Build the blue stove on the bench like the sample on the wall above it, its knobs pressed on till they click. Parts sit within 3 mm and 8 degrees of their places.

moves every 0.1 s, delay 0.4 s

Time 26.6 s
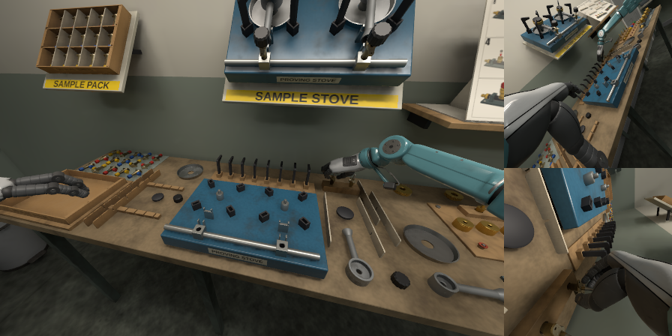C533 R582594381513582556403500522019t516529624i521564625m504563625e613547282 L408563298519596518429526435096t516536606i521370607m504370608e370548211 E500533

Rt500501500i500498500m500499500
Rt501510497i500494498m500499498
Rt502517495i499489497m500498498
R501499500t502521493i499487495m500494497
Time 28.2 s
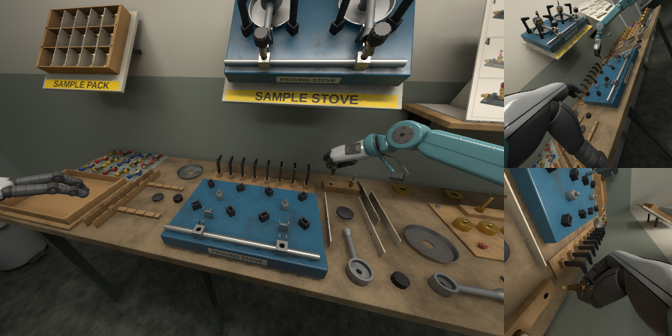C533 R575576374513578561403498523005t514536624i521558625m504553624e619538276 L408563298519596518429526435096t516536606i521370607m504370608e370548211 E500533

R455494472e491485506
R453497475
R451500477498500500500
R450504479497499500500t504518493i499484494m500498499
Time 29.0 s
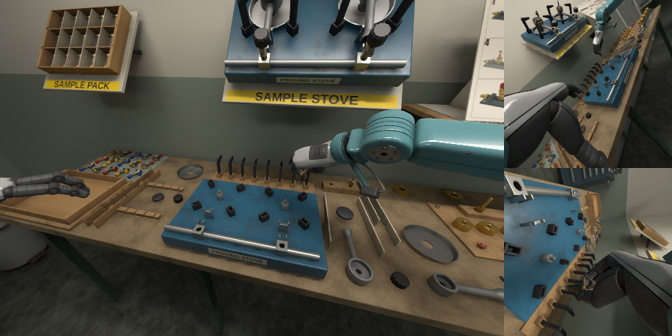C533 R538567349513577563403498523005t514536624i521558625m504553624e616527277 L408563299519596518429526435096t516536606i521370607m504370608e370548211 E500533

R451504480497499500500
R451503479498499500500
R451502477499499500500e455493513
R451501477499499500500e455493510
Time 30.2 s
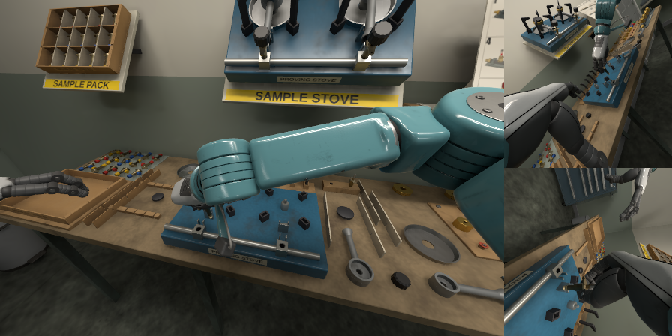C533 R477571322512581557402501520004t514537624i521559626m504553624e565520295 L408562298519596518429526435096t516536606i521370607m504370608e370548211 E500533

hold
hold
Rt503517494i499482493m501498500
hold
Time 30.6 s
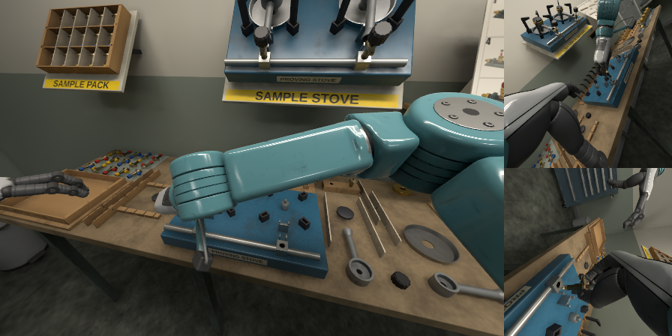C533 R470574318512582556402501521004t514537624i521559626m504553624e559521296 L408562298519596518429526435096t516536606i521370607m504370608e370548211 E500533

hold
hold
R501501500500497503500
R502502501500493506500
R503503502500492506500
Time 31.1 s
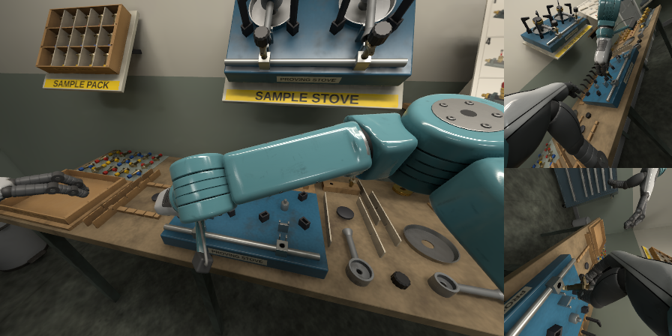C533 R470574318512582556402501520005t514536624i520558626m504554625e559522296 L408562298519596518429526435096t516536606i521370607m504370608e370548211 E500533

R502504501499492505500
R501505501499493505500
R502506501500495505500
R501507501500497503500
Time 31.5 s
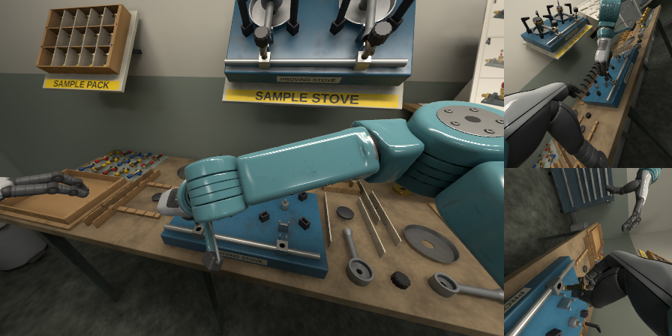C533 R470575318506582556401496516005t514536624i520558626m505553625e563524296 L408562298519596518429526435096t516536606i521370607m504370608e370548211 E500533

R500507500
R500505500
Rt504514495i500485494m500499500
Rt504511496i500486494m499500500
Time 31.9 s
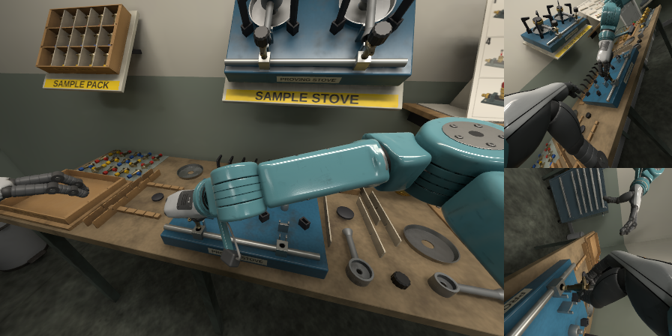C533 R471577319493583556401488505005t514536624i520558626m505553625e569528298 L408562298519596518429526435096t516536606i521370607m504370608e370548211 E500533

Ri500486495
Rt503512496i499487495
R500505500t502508498i499491497m500499499
R500510500e498502500
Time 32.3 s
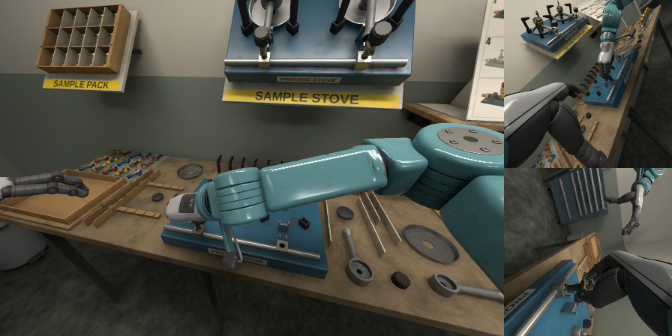C533 R471579319493583556401488505005t514536624i521558626m505554625e570530298 L408562298519596518429526435096t516536606i521370607m504370608e370548211 E500533

R500511500i500491497e498502500
R500507499t503509498i500490497e499505501
R500505500t503511497i500489496
Rt503513496i499488495m501498499
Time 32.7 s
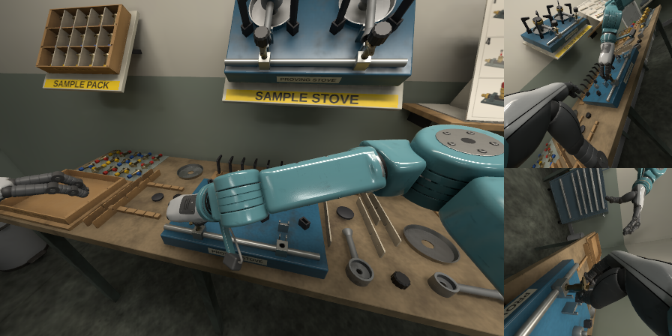C533 R471581319493583555401488505006t515535624i521558626m504553624e570531298 L408562298519596518429526435096t516536606i521370607m504370608e370548211 E500533

Rt503512496
hold
Rt502509497i499492497
Rt501503499i500497499m500499499
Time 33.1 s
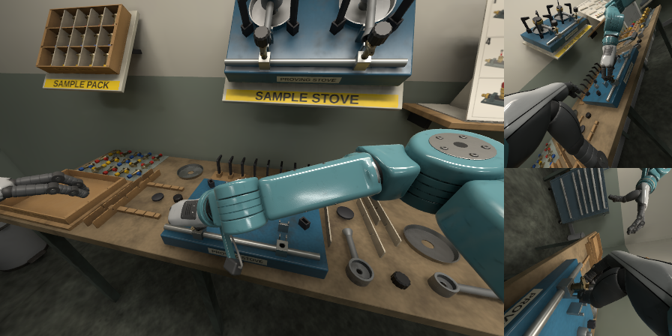C533 R470583319493583556401488505004t515536624i522557626m504553624e569533298 L408563298519596518429526435096t516536606i521370607m504370608e370548211 E500533

R500499498t500499500i500501500m500501500
Rt500499500m500502500
Rt500498500i500502500m500502500
Rt501498500i500502500m500502500
Rt501494500i500505500m500507500
Rt501487500i500511500m500513501
Rt500484500i500515500m500518501
Rt500482500i500517500m500519501
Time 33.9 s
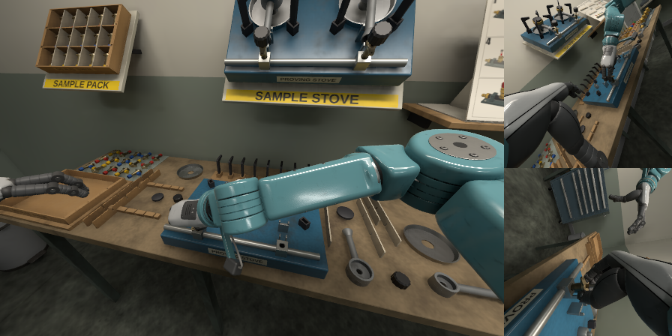C533 R470583319493583556401488505008t515534624i521559625m505555624e569533298 L408562298519596518429526435096t516536606i521370607m504370608e370548211 E500533

Rt500483500i500517500m500519500
Rt500482500i500517500m500518500
Rt500482500i500518500m500518500
Rt500482499i500518499m500518500
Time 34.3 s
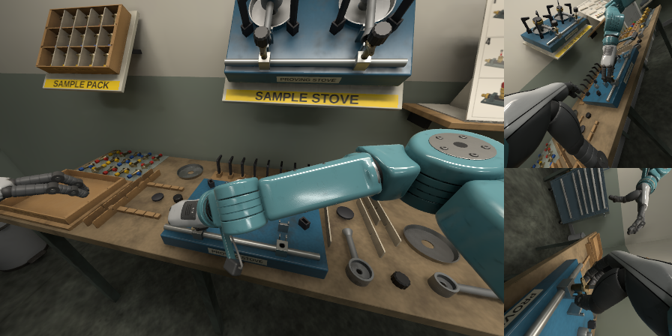C533 R470583318493583556401488505025t515526624i521567625m505565625e569533298 L408562298519596518429526435096t516536606i521370607m504370608e370548211 E500533

Rt500483496i500517496m500517498
Rt500483493i500516493m500517494
Rt500484491i500516490m500517491
Rt497487493i500514492m500514492
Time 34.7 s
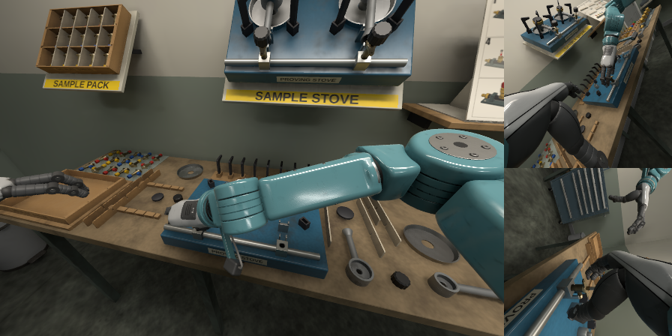C533 R470583318493583556401488505076t515501624i521592626m504592626e569533298 L408562298519596518429526435096t516536606i521370607m504370608e370548211 E500533

hold
Rt501497498
Rm500501499
Rt502499499
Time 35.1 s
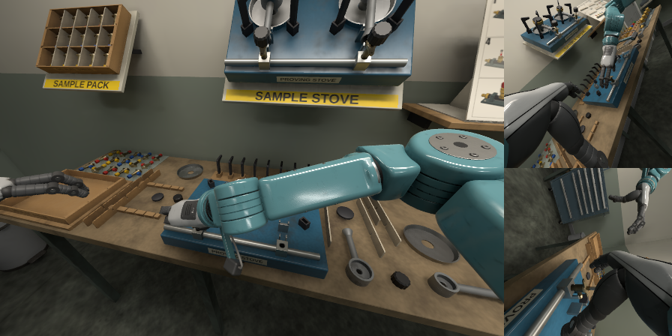C533 R470583318493583556401488505096t515479618i521613619m504614620e569533298 L408562298519596518429526435096t516536606i521370607m504370608e370548211 E500533

R500499500
R500497500
R500496500
R500494500
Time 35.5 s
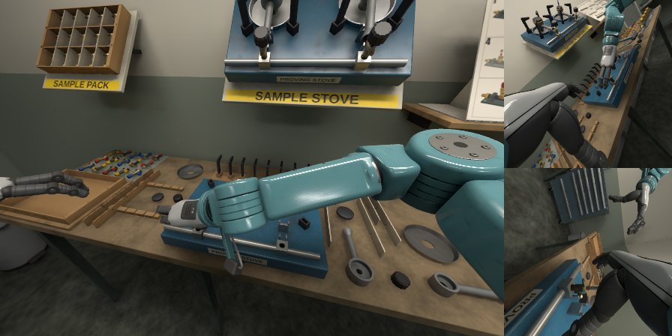C533 R470583319493583556401488505096t515472614i521622614m504622615e569533298 L408562298519596518429526435096t516536606i521370607m504370608e370548211 E500533

R500491501
R500487501
R500485500
R502482500
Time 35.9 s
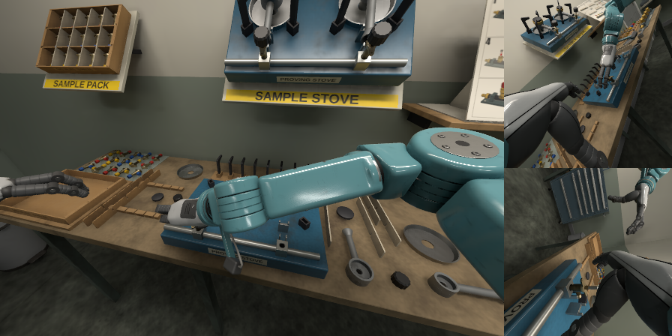C533 R470582318493583556401488505096t516472614i521622614m504622615e569532298 L408562298519596518429526435096t516536606i521370607m504370608e370548211 E500533

R506480500499502500500
R522479501498507500500e516481493
R539479502496511500500e530480490
R550485502495514500500e539488489
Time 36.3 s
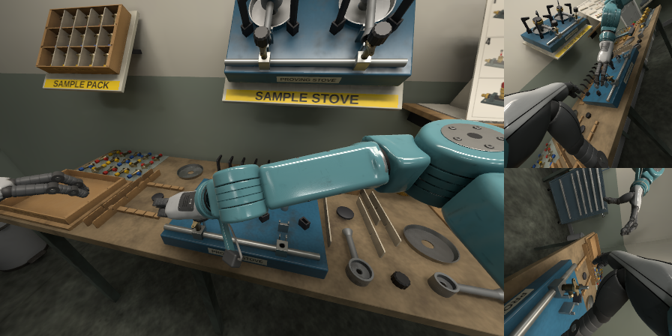C533 R470577319493583556401488505096t516471614i521622614m504622615e570529298 L408562298519596518429526435096t516536606i521370607m504370608e370548211 E500533

R553495502495516500500e541497489
R554501502495516500500e541500487
R554505502495516500500e540501485
R555506503495516501500
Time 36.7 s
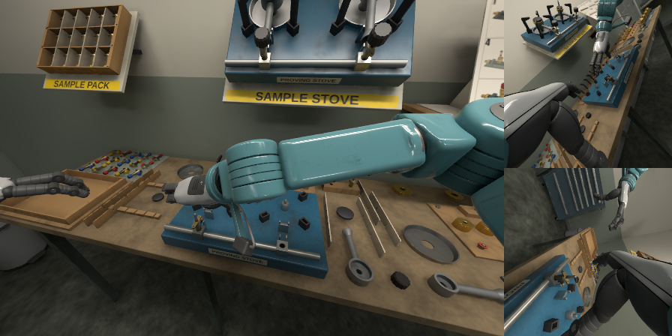C532 R480568319498584553402488514096t516471613i521622614m504622615e577521295 L408563298519596518429526435096t516536606i521370607m504370608e370548211 E500533

R554506502495515501500
R554506501495514501500
R554506502495514501500
R555506502496515501500e537507470
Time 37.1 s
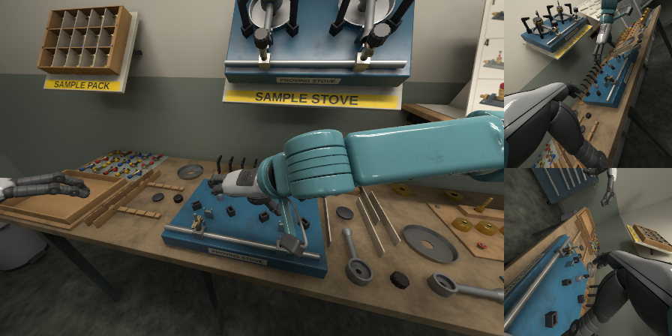C532 R504568320509588546408489537096t516471613i521622614m504622615e595521289 L408563299519596518429526435096t516536606i521370607m504370608e370548211 E500533

R555506501496514502500e535508466
R554505501496514502500e534510464
R555504502496514502500
R555504501496514502500
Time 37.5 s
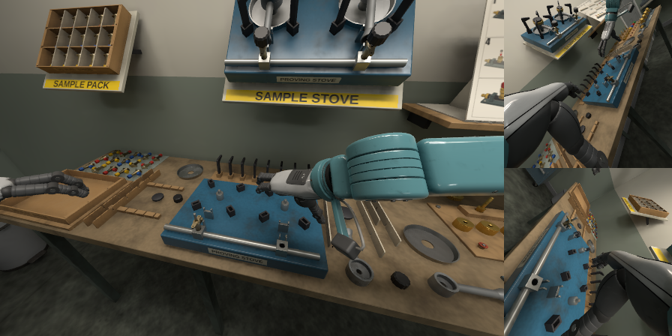C533 R528570320515592537418490557096t516471613i521622614m504622615e613525279 L408562298519596518429526435096t516536606i521370607m504370608e370548211 E500533

R555505501496514503500
R555505501497514503500
R555505501497514503500
R555505502497514503500
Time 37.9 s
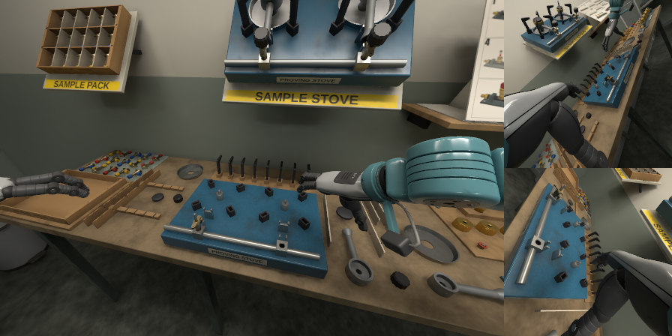C533 R549573321519594529431491572096t516471613i521622614m504622615e628530264 L408563298519596518429527435096t516536606i521370607m504370608e370548211 E500533

R555506502497514503500
R555507501497514503500
R555509501498514503500
R554512502498514503500
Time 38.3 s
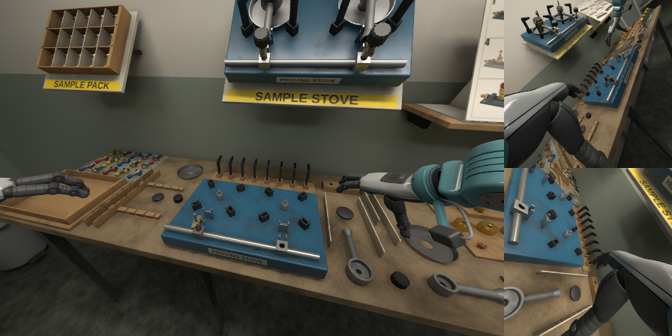C533 R573575321519596520448493585096t516471613i521622614m504622615e637537247 L408563299519596518429526435096t516536606i521370607m504370608e370548211 E500533

R553516502498514503500
R550522502498513503500
R545528501498512503500
R533531500499509502500
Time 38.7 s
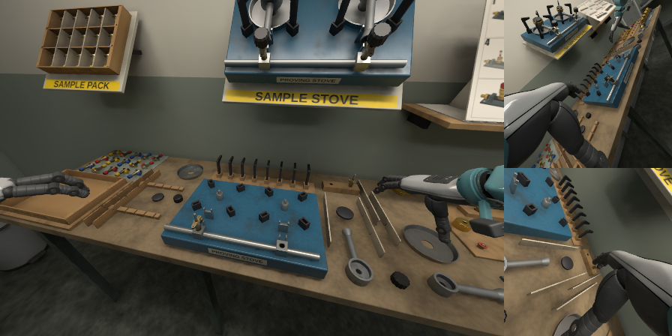C533 R597578321517598512467494594096t516471613i521622614m504622615e640542233 L408563299519596518429526435096t516536606i521370607m504370608e370548211 E500533

R519529500500505501500
R509522500
R503514500500501500500
R500508500
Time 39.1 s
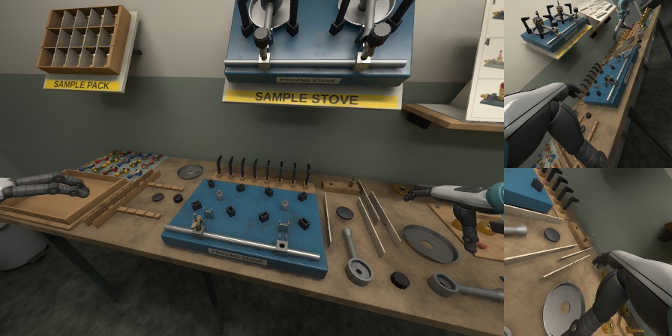C533 R620586322514599505487496599096t516471613i521622614m504622615e640545227 L408563299519596518429526435096t516536606i521370607m504370608e370548211 E500533

R500504501
hold
hold
hold
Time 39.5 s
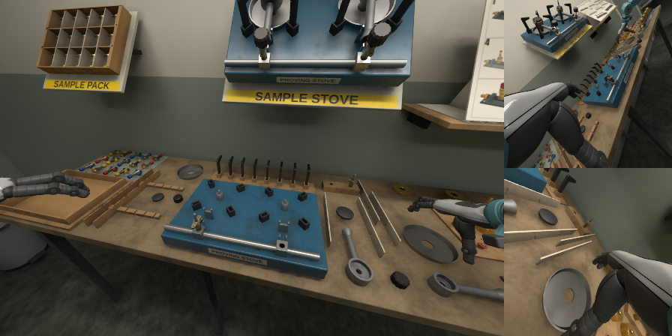C533 R627598322512599504494497600096t516471613i521622614m504622615e641545226 L408563299519596518429526435096t516536606i521370607m504370608e370548211 E500533

R499504498
R498509496
R499514496
R499516497
R499513498
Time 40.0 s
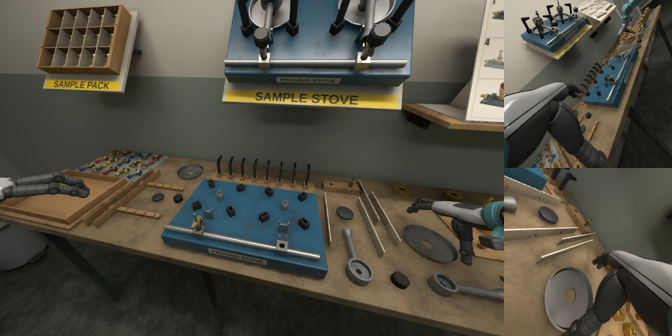C533 R627599322512599504494497600096t516471613i521622614m504622615e641545226 L408563299519596518429526435096t516536606i521370607m504370608e370548211 E500533

R500508499
R500505499
R500502500
hold
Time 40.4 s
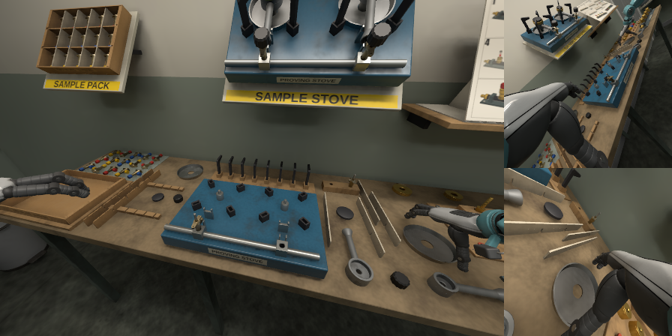C533 R627604321512599504494497600096t516471613i521622614m504622615e641546225 L408563299519596518429526435096t516536606i521370607m504370608e370548211 E500533

hold
R500500500t500503501i500494503m500497502
R500501500t500505503i500492505m500495504
Rt500505503
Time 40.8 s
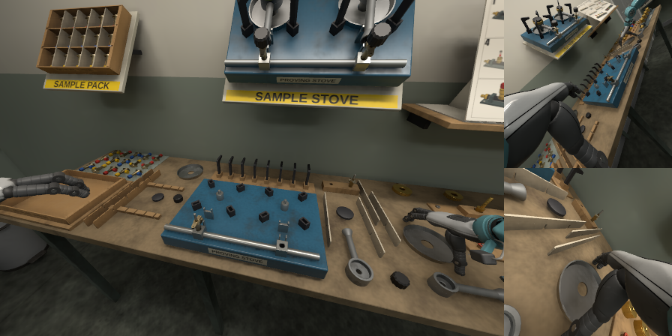C533 R627607320512599504494497600096t516471613i521622614m504622615e641546225 L408563299519596518429526435096t516536606i521370607m504370608e370548211 E500533

R500501500t500505503i500495503m500495503
Rt500503502i500495503m500494503
Ri500495503m500495503
Rt500502501i500496503m500495503
Rt500503502i500501500m500496503
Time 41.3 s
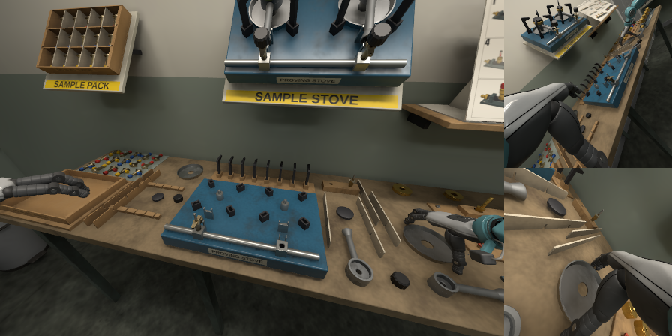C533 R627607320512599504494497600096t515476616i521615619m504618618e641546226 L408563299519596518429526435096t516536606i521370607m504370608e370548211 E500533

Rt500503502m500495503
Rt500502501m500495502
Rt500498498m500494501
Rm500499500
